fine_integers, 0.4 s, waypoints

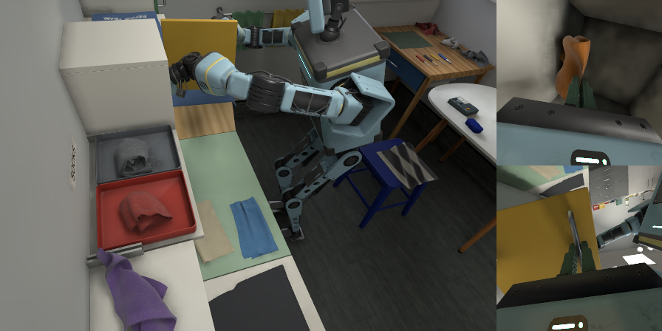R 453 -99 390, -10 98 -18, -99 -10 0, 10. L 757 86 385, 92 15 -36, 35 6 93, 4. Base. Camera 575 979 1012, -17 -64 -75, -98 15 10
45259,-9905,39049,-14263,12882,11869,970,75690,8550,38547,13683,16163,11077,420,0,0,0

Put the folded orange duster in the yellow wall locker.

45466,-9900,39149,-14186,12906,11844,0,74220,8289,37275,14149,16757,10621,317,4,-6,-3
